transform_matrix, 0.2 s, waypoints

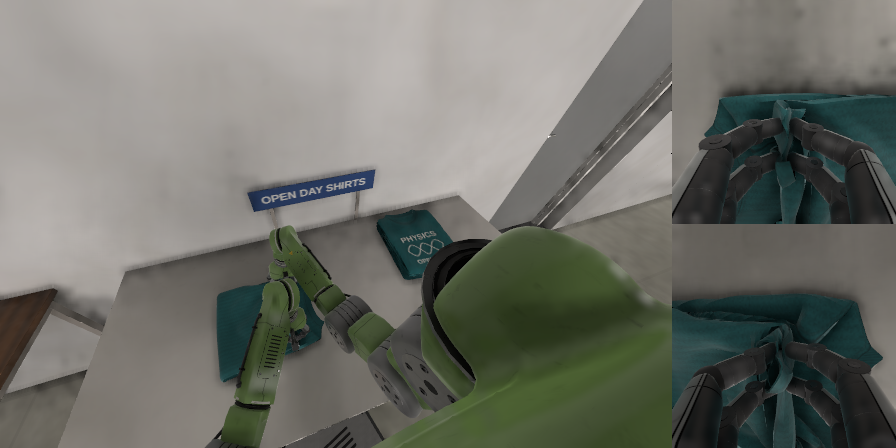R 562 -119 858, 5 19 -98, -25 -95 -19, 2, tips 18 -10 144, 18 8 143, -18 7 143, -18 -8 143. L 386 -78 857, 0 0 -100, 25 97 0, 1, tips 18 10 144, 18 -7 143, -18 -8 144, -18 9 143. Base. Head -34 46. Camera 100 -47 1626, 57 -39 -72, -57 -82 0
right matrix: 0.968 -0.247 0.052 0.562 -0.253 -0.949 0.188 -0.119 0.003 -0.195 -0.981 0.858; gripper: 0.002; thumb: 0.018 -0.010 0.144; index: 0.018 0.008 0.143; middle: -0.018 0.007 0.143; ring: -0.018 -0.008 0.143
left matrix: -0.967 0.254 0.003 0.386 0.254 0.967 0.004 -0.078 -0.002 0.004 -1.000 0.857; gripper: 0.001; thumb: 0.018 0.010 0.144; index: 0.018 -0.007 0.143; middle: -0.018 -0.008 0.144; ring: -0.018 0.009 0.143
base: 0.000 0.000 0.000
head: -0.601 0.799

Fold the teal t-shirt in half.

right matrix: 0.968 -0.247 0.054 0.561 -0.253 -0.949 0.189 -0.127 0.005 -0.196 -0.981 0.849; gripper: 0.000; thumb: 0.018 0.018 0.127; index: 0.018 -0.029 0.117; middle: -0.018 -0.029 0.116; ring: -0.018 0.030 0.116
left matrix: -0.967 0.254 0.005 0.384 0.254 0.967 -0.001 -0.087 -0.005 0.000 -1.000 0.847; gripper: 0.000; thumb: 0.018 -0.018 0.127; index: 0.018 0.030 0.116; middle: -0.018 0.030 0.115; ring: -0.018 -0.030 0.115
head: -0.597 0.810
